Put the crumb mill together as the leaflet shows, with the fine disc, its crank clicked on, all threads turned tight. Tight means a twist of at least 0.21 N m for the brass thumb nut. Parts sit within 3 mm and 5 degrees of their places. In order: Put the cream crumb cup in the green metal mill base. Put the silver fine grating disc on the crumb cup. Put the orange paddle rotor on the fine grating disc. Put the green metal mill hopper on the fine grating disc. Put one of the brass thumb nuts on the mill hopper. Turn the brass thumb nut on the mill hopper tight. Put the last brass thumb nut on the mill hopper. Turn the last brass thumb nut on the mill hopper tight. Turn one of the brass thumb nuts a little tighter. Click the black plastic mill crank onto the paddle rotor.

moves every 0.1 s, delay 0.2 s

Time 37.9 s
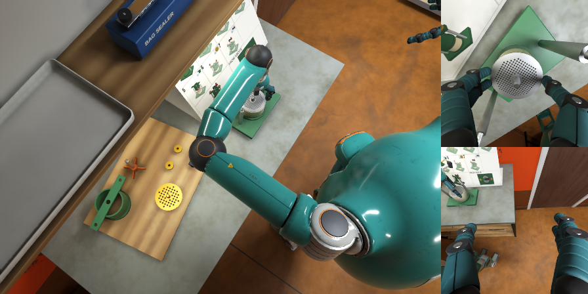C572 R642685403441571540556500583126t500425646i512574647m488574647e722702373 L526743372500600498600500509084t500555646i512454647m488453646e491684307

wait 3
Lt500498500i500502500m500502500
Lt500501500i500500501m500500501
Lt500502500i500498500m500498500
Lt500503500i500497500m500497500
Lt500504500i500496500m500496500
Lt500506500i500490500m500491500
Lt500502500m500491500
Lm500494500
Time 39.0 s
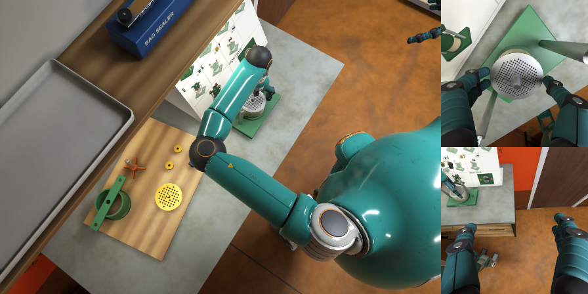C572 R642685403441571540556500583126t500425646i512574647m488574647e722702373 L526744372500600498600500509091t500558646i512451647m488450647e492685307

Lt500498500
hold
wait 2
L500490500
L500480500t500495500i500504500m500504500
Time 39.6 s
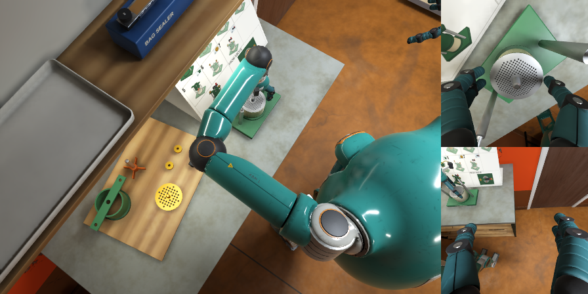C572 R642685403441571540556500583126t500425646i512574647m488574647e722702373 L526744372500600498600500509100t500559646i512442647m488442647e491685307

L496478497500498501500t500487500i500511500m500511500
L489483493500495502500i500512500m500511500
L477487487502490503500t500492500i500512500m500511500
L467490482506484504500t500496500i500512500m500512500
